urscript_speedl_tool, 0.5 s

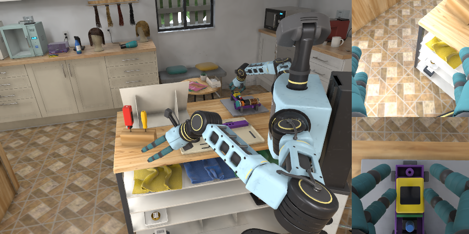R 387 699 1709, -8 84 53, 98 -2 19, 45, tips 19 -31 131, 19 31 131, -19 24 133, -19 -25 133. L -77 477 721, -63 61 49, 61 0 79, 112, tips 19 66 131, 19 -66 131, -19 -66 131, -19 66 131. Base. Camera 793, -3 46 89, 100 6 0

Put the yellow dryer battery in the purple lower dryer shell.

speedl(in_tool([-0.003, 0.000, 0.006, 0.00, 0.00, 0.00]), a=5) # right
rq_move(152) # right
set_thumb([0.000, 0.000, 0.000]) # right
set_index([0.000, 0.000, 0.000]) # right
set_middle([0.000, 0.000, 0.000]) # right
set_ring([0.000, 0.000, 0.000]) # right
speedl(in_tool([0.000, 0.000, 0.000, 0.00, 0.00, 0.00]), a=5) # left
rq_move(0) # left
set_thumb([0.000, 0.000, 0.000]) # left
set_index([0.000, 0.000, 0.000]) # left
set_middle([0.000, 0.000, 0.000]) # left
set_ring([0.000, 0.000, 0.000]) # left
set_base([0.000, 0.000, 0.000])
